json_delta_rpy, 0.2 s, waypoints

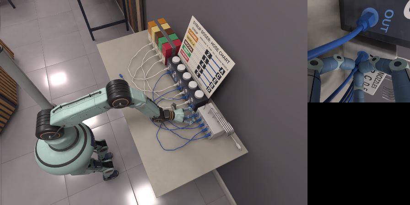R 743 -156 52, 90 -27 -33, 21 -40 89, 9, tips 0 -16 133, 7 4 131, -11 6 132. Base. Camera 317 -497 1086, 19 45 -87, 92 -40 -1

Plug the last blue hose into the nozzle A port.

{"arm": {"position": {"x": 1.4, "y": -1.7, "z": 1.0}, "rotation": {"roll": 0.0, "pitch": 0.0, "yaw": -0.1}, "grip": 0.00, "thumb": {"thumb_x": 0.0, "thumb_y": 12.0, "thumb_z": -8.0}, "index": {"index_x": -12.0, "index_y": -7.0, "index_z": -10.0}, "middle": {"middle_x": 14.0, "middle_y": -8.0, "middle_z": -12.0}}}
